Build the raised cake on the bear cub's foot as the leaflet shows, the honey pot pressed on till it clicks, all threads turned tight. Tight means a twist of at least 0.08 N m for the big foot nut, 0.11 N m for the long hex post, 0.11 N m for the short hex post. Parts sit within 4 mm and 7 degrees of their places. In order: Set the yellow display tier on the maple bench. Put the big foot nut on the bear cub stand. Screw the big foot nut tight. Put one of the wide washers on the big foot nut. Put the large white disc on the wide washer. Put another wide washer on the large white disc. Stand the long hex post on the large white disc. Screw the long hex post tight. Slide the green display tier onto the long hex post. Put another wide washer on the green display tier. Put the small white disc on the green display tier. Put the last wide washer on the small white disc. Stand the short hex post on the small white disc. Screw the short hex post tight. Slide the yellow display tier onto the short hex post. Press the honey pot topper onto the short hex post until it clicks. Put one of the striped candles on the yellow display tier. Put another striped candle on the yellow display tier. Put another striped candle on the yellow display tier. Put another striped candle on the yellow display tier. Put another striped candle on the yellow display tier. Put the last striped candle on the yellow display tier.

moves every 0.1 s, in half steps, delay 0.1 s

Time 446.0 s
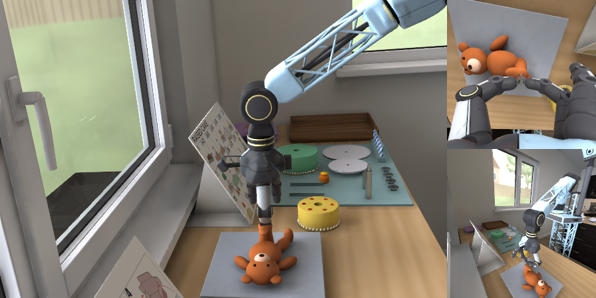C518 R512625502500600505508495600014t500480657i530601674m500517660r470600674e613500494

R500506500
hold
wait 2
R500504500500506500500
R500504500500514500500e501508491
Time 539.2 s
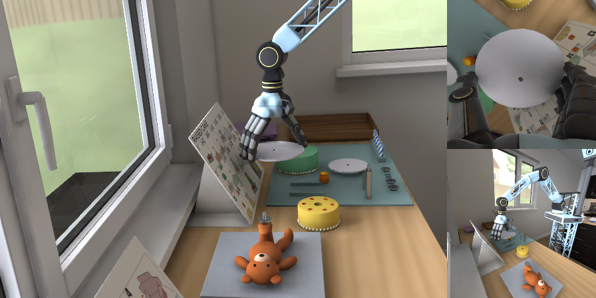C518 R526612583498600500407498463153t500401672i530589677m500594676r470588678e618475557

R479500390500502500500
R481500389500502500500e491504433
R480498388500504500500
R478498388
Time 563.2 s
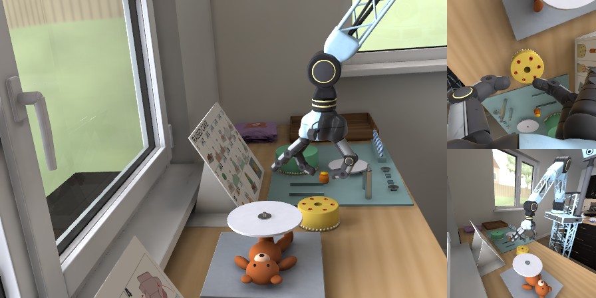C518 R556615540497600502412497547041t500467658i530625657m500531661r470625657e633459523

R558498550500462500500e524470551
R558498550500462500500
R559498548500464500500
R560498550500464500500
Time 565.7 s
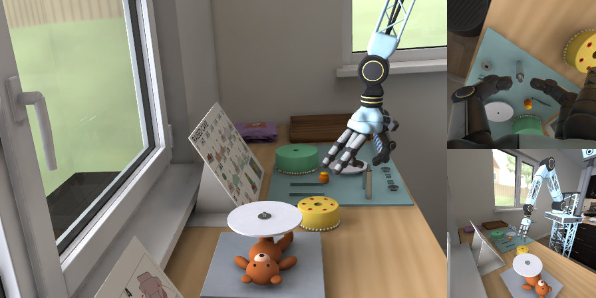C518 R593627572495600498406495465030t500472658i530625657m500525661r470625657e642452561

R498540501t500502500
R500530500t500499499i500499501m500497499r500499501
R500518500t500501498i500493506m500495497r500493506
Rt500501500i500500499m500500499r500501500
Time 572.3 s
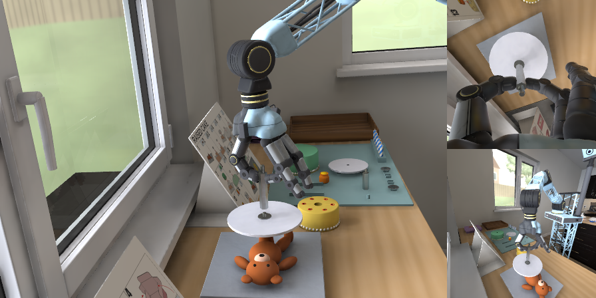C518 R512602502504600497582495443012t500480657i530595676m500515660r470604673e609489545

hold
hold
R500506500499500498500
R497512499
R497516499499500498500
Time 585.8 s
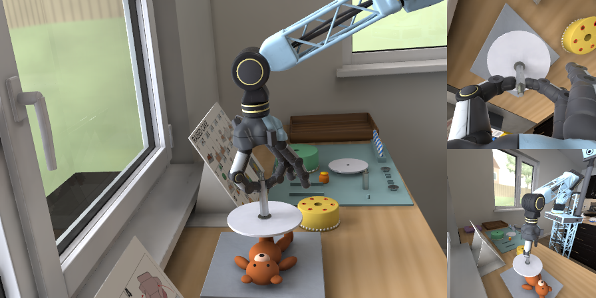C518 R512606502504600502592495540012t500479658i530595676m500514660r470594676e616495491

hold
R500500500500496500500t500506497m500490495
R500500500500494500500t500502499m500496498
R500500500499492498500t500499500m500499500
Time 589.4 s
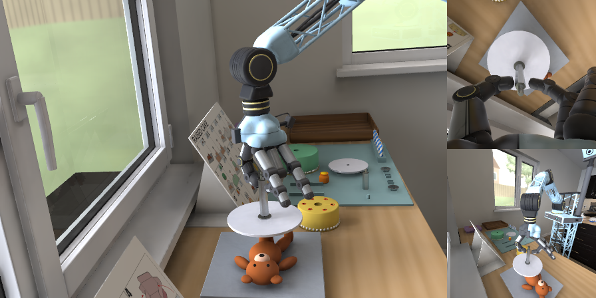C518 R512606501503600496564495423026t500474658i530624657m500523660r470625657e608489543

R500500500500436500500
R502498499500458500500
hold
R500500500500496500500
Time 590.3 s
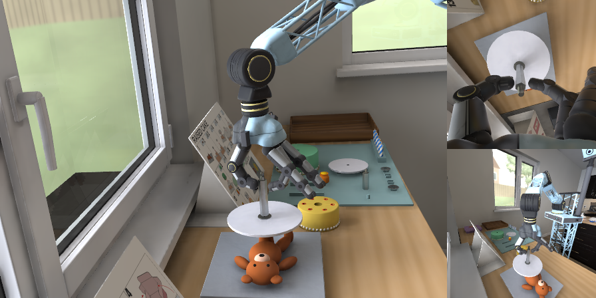C518 R512606501504600497585495448022t500476658i530624657m500521660r470625657e607491545

R501500502500506500500t500504500m500495500
R500500500500506500500t500503500m500495500
R502500499500506500500t500498500m500495500
R502500499500506500500m500499500
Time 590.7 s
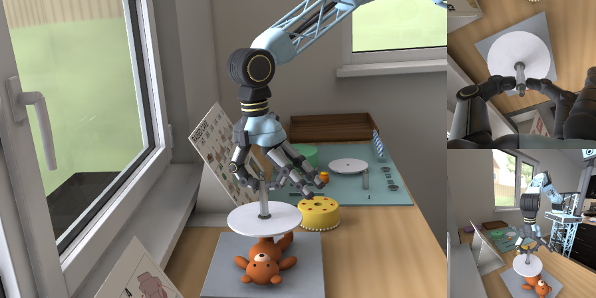C518 R512606501504600497583495444015t500479658i530624657m500516660r470625657e607491545

R502500499500506500500t500502498i500499501m500497498r500498502
R500500500500514500500t500506497i500493506m500494496r500494505
R500500500500532500500t500508496m500490494r500493506
R499498498500554500500i500492506r500492506
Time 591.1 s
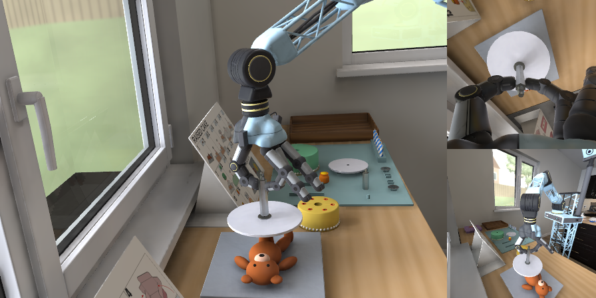C518 R512606501504600497575495434013t500479657i530620661m500515659r470620661e608490544

R499498498500576500500t500507497i500492506m500490495r500492506
R499498498500590500500i500492506r500492506
R499496498500594500500i500492505m500490496r500492505
R497498499498594501500i500492505r500492505
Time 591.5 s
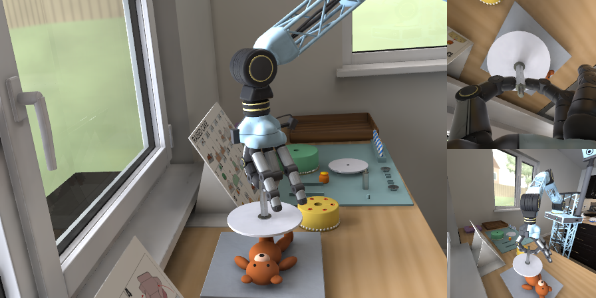C518 R511606501501600495525495403012t500479657i530611668m500514659r470611667e609487539

R498498501498592501500i500492505r500492505e512480463
R498498501500592500500i500492505r500492505
R499498498500594500500i500492505m500490495r500492505
R500498500500594500500i500494503r500492504
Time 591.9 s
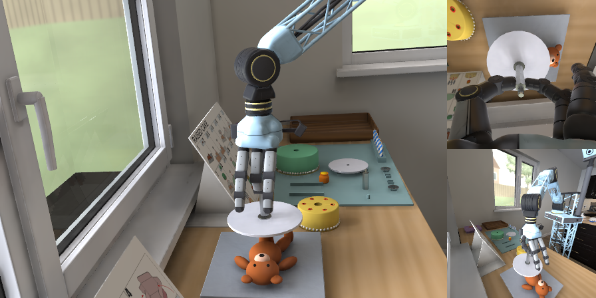C518 R511606501498600495458495409012t500479657i530601674m500514659r470601673e612483531

R498498501500594500500
R498498501500592500500
R500498500500592500500i500497501r500497501
R500498500499594498500
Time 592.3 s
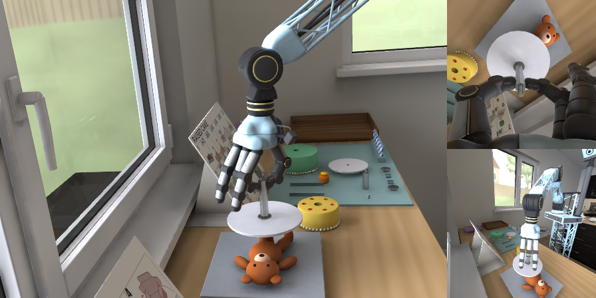C518 R511606502495600498411495455012t500479658i530597675m500514659r470596676e614482523

R500498500500594500500
R500500500500594500500
R500498500500594500500
R500500500500594500500
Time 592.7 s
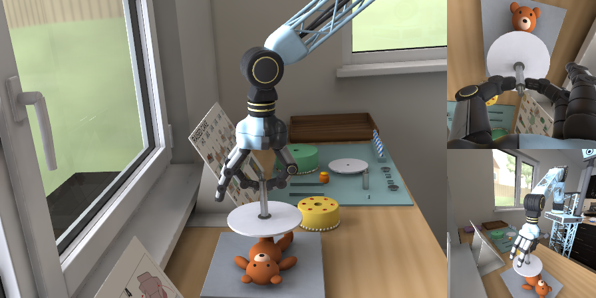C518 R511606502495600501403495522012t500479658i530595676m500514660r470594676e616482514

R502500499500592500500
R502500499500592500500
R500500500499594498500
R502498499499594498500
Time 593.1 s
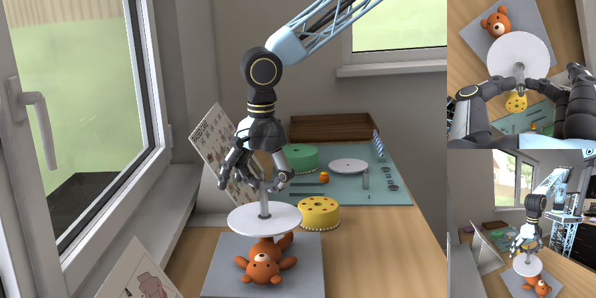C518 R511606503497600504438495578012t500479658i530595676m500514660r470594676e616484506

R502500499500594500500
R502500499502594499500e500524457
R502500499501592497500
R502500499499592498500
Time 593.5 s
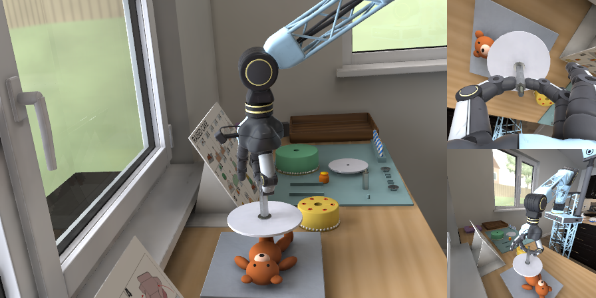C518 R511606503500600505501495600012t500480657i530595676m500515660r470594676e617489498

R502500499500594500500
R502500499500594500500
R502500499500594500500
R502500499500594500500
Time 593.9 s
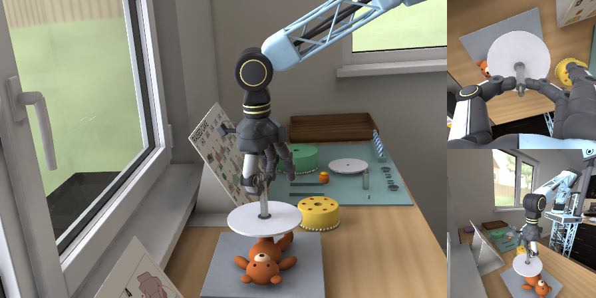C518 R512606503503600504564495577012t500480658i530595676m500515660r470594676e616492493

R502500499499580498500
R502500499499560498500
R502500499500536500500
hold
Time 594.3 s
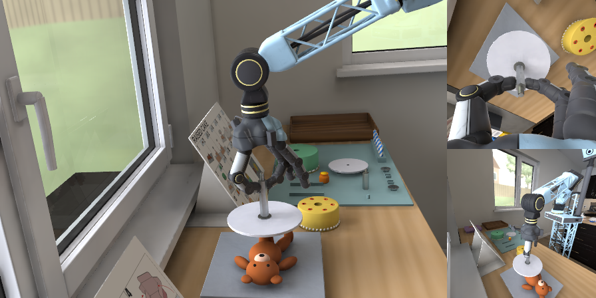C518 R512606502505600502591495541012t500480657i530595676m500514660r470594676e616495491

R502500499500502500500
hold
R500500500500500500500t500506497
R500498500500498500500t500503499m500495498
R500498500500496500500t500499500m500499500
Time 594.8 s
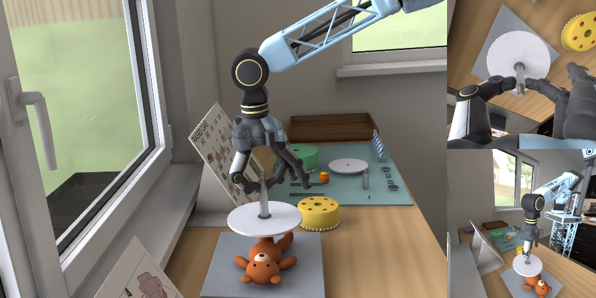C518 R512606502505600502592494539012t500480657i530595676m500514659r470594676e616495491

R500498500500494500500m500501500
R500500500500492500500t500499500e502502495
R500500500500480500500t500499500m500501500
R500500500500462500500t500498500m500501500
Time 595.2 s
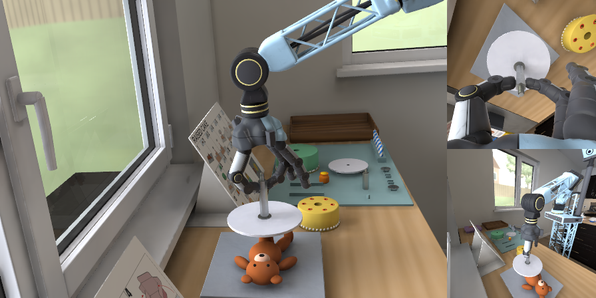C518 R512606502505600502589494544015t500478658i530595676m500516660r470594676e616495491

R501498502501440502500t500494500i500504498m500506499r500504498
R500500504501420502500i500515492m500508500r500516492
R501500502500410500500t500497500i500517491r500520489
R499500503500406500500i500516490m500503500r500519488
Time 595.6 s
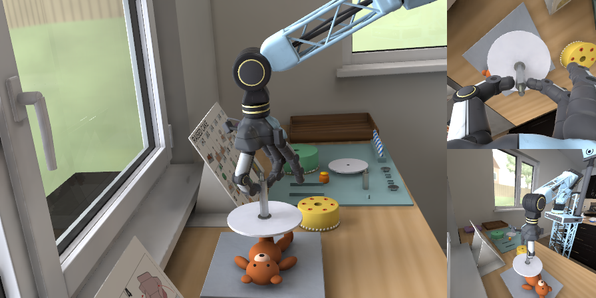C518 R512606502503600504559495580026t500473658i530603672m500522660r470603672e616492494

R498498501500404500500t500501500i500516489r500515489
R500498500500404500500i500512490r500511491
R498498501500406500500i500509493r500508494
R498498501501406502500
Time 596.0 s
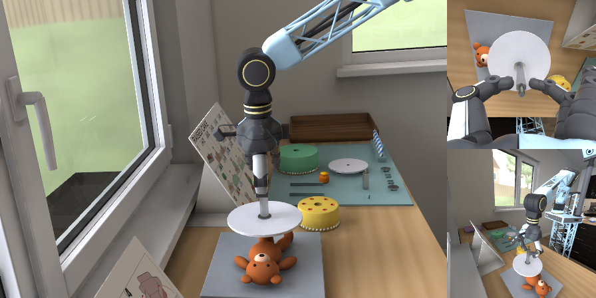C518 R511606503500600505494495600027t500474658i530621660m500524660r470621660e616488500

R498498501501406502500i500502498r500502498e502482527
R500500500500406500500
R500500500500406500500i500501499
R500498500500404500500i500505496
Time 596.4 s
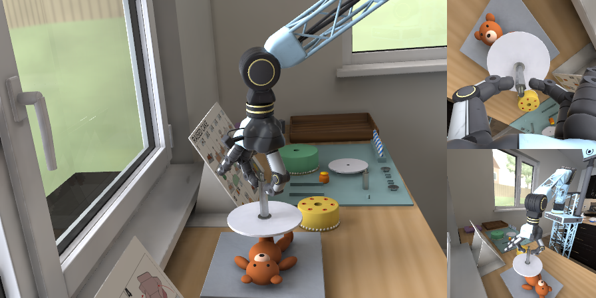C518 R511606502497600504432495573027t500474658i530621660m500524660r470624657e616484507

R500498500500404500500i500505496
R497498499500406500500i500502498
R499500498500406500500
R502500499500406500500
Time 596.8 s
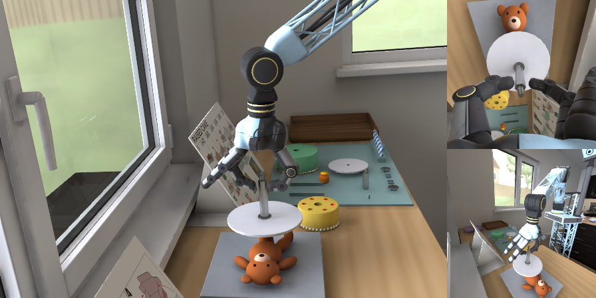C518 R510606502495600501401495513027t500474658i530624658m500524660r470624657e615482516

R502500499500406500500i500503498
R500500500500406500500
R500500500500404500500i500502498
R502500499500404500500
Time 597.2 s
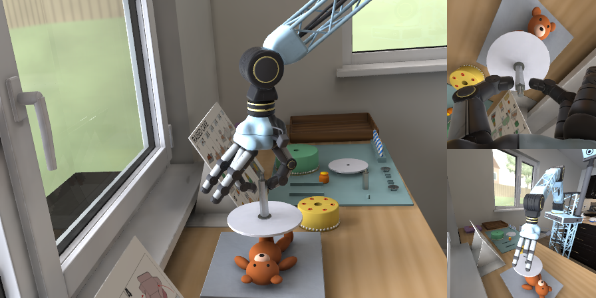C518 R511606501495600498415495447027t500474658i530624657m500524660r470624657e613482526

R502498499500406500500
R502500499500406500500
R502500499500406500500e488514535
R503500501499406498500
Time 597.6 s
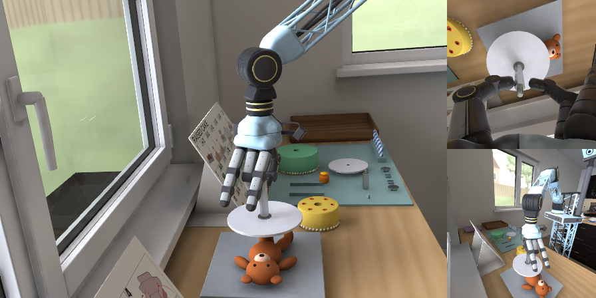C518 R511606501498600496469495405027t500474658i530625657m500524660r470624657e611484534

R503498501500406500500
R503500501500406500500
R500498500500406500500
R501500502500404500500
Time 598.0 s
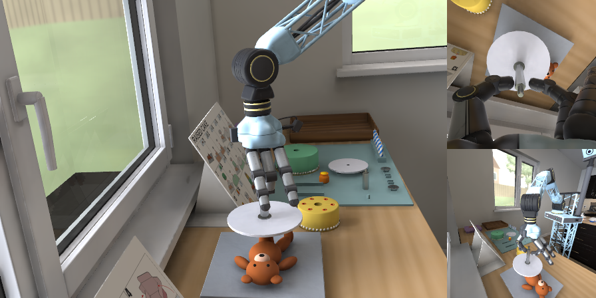C518 R512606501502600495536495407027t500474658i530625657m500524660r470624657e609488541

R501502502500408500500
R503500503500426500500
R502500499500448500500
R501500502500474500500
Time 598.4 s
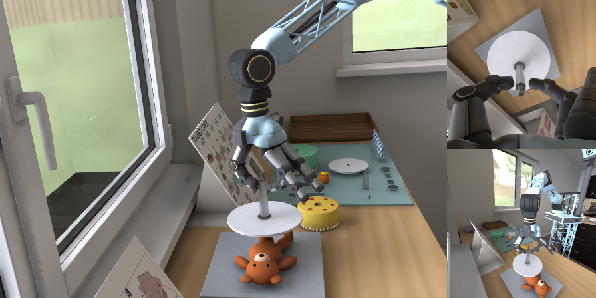C518 R512606501504600497582495444027t500474658i530625657m500524660r470624657e607491545

R500500500500492500500
hold
hold
R500500500500504500500t500502500m500499500
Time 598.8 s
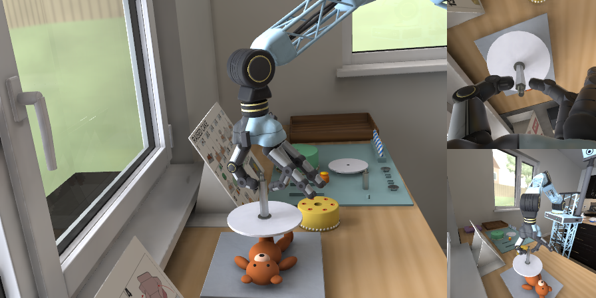C518 R512606501505600497586495450027t500474658i530625657m500524660r470624657e607492545

R501500502500506500500t500505500m500496500
R501498502500506500500
R500498500500506500500t500504500m500496500
R500500500500506500500t500503500m500496500
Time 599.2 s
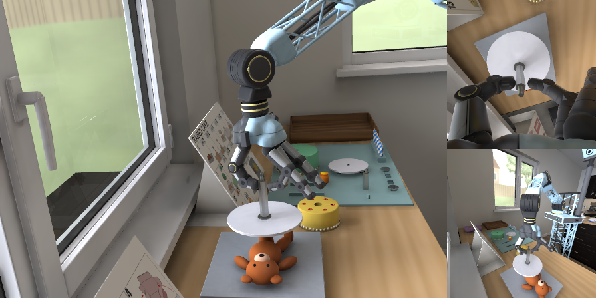C518 R512606502505600497584495447020t500478658i530625657m500521660r470624657e607491545

R500500500500506500500t500498500m500496501
R500500500500506500500m500496501
R502500499500508500500m500495500
R500500500500524500500t500500499m500499500
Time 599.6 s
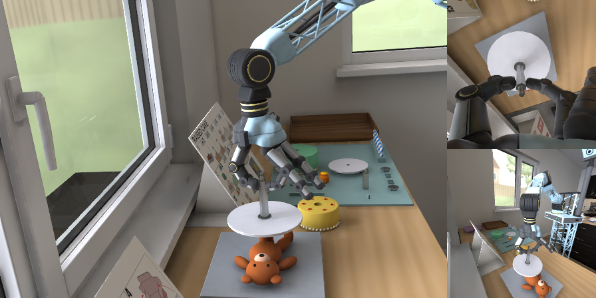C518 R512606502504600497582495443017t500477658i530625657m500517661r470624657e607491544

R500498500500546500500t500504499i500498502m500496498r500498502
R498498501500568500500t500506497i500493506m500493495r500495505
R499500498500586500500t500508497m500489494r500493506
R497498499500594500500i500492506r500492506
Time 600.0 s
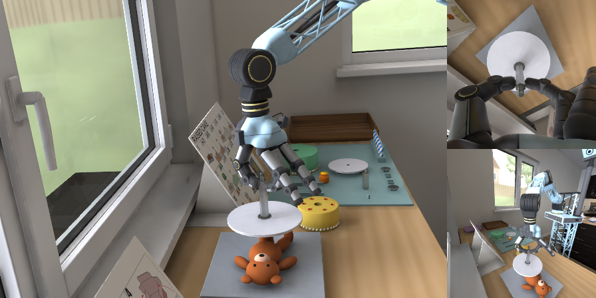C518 R512607501503600496555495417013t500479657i530621660m500515660r470622659e609489541

R497498499500594500500i500492506m500489495r500492506
R497498499498594501500t500507497i500492506r500492506
R498498501498594501500i500492505r500492505
R498498501500594500500i500492505r500492505e511482457
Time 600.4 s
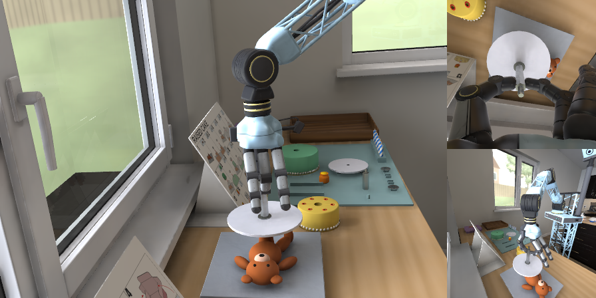C518 R511607501499600495490495401012t500479657i530612667m500514660r470612667e611485535

R498498501500594500500i500492505r500492505
R498498501500594500500i500492505r500492505
R498498501500594500500i500492504r500492505
R498498501499594498500
